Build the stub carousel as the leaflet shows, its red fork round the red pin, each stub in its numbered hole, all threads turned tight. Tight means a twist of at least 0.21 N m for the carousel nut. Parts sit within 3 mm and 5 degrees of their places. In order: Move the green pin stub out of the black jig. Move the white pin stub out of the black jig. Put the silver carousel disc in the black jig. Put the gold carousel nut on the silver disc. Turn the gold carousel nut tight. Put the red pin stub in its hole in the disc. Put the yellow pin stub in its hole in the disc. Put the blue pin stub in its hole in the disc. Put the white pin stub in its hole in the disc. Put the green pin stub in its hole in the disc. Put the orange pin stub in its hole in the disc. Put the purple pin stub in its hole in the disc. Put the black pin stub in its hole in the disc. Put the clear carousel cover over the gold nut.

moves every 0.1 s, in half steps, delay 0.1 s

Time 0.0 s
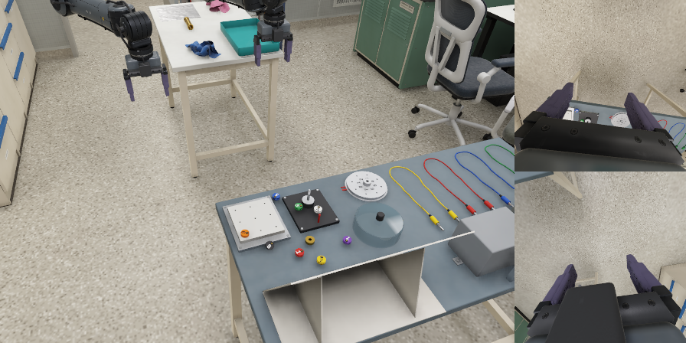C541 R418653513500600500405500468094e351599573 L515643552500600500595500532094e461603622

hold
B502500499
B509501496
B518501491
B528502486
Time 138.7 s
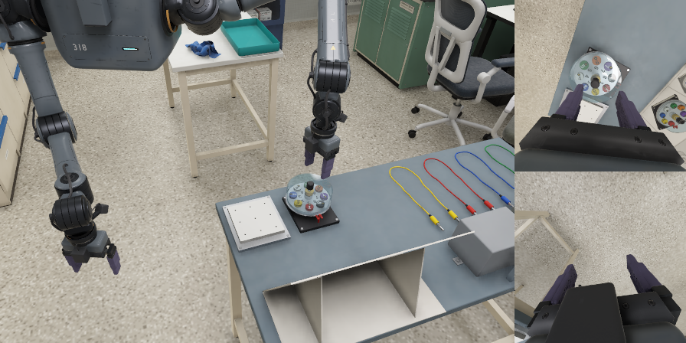C541 R396716398500600500400500507094e356662479 L546682460500600500557500418060e546559512

hold
hold
hold
hold
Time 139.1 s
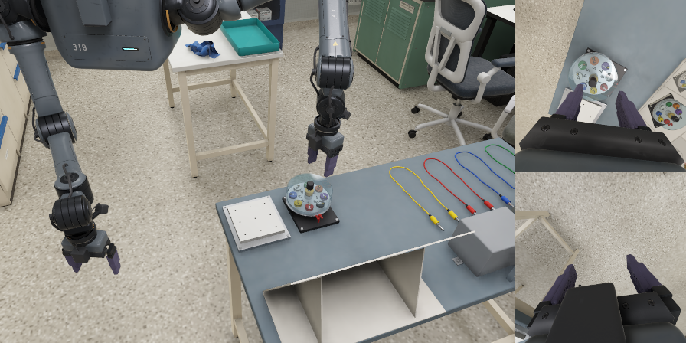C541 R396716398500600500400500507094e356662479 L547680459500600500557500418060e546558513

hold
hold
hold
hold
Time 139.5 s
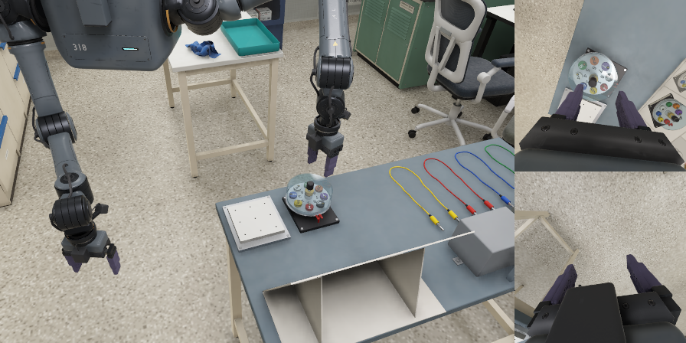C541 R396716398500600500400500507094e356662479 L547680459500600500557500418060e546558513

hold
hold
hold
hold
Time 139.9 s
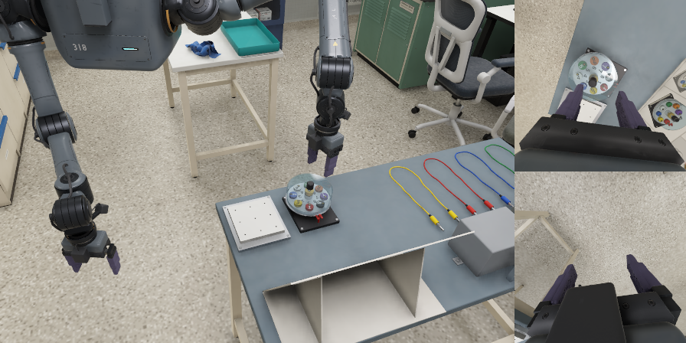C541 R396716398500600500400500507094e356662479 L547680459500600500557500418060e546558513

done
